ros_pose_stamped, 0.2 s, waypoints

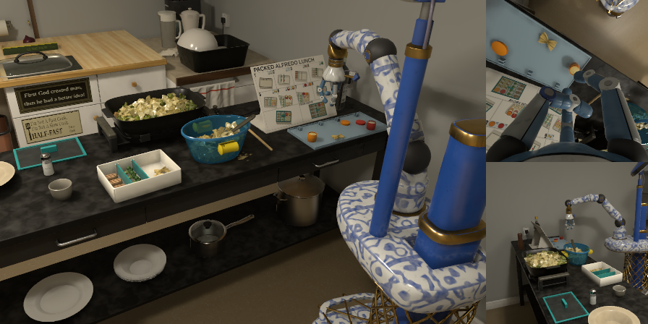R 602 3 1024, -1 0 -100, -26 97 0, 31, tips 0 28 102, 18 11 147, -18 10 147. Base. Camera -919 821 1690, 83 -25 -50, -27 -96 2
pose: {position: {x: 0.6020, y: 0.0029, z: 1.0236}, orientation: {x: 0.129, y: -0.992, z: 0.000, w: 0.005}}
gripper: {position: 0.0308}
thumb: {thumb_x: 0.0000, thumb_y: 0.0282, thumb_z: 0.1024}
index: {index_x: 0.0183, index_y: 0.0106, index_z: 0.1469}
middle: {middle_x: -0.0182, middle_y: 0.0105, middle_z: 0.1466}
base: {forward: 0.0000, left: 0.0000, turn_left: 0.000}

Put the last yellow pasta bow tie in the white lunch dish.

pose: {position: {x: 0.6053, y: -0.0050, z: 1.0103}, orientation: {x: 0.120, y: -0.993, z: 0.000, w: 0.005}}
gripper: {position: 0.0302}
thumb: {thumb_x: 0.0000, thumb_y: 0.0281, thumb_z: 0.1024}
index: {index_x: 0.0180, index_y: 0.0104, index_z: 0.1468}
middle: {middle_x: -0.0179, middle_y: 0.0105, middle_z: 0.1462}
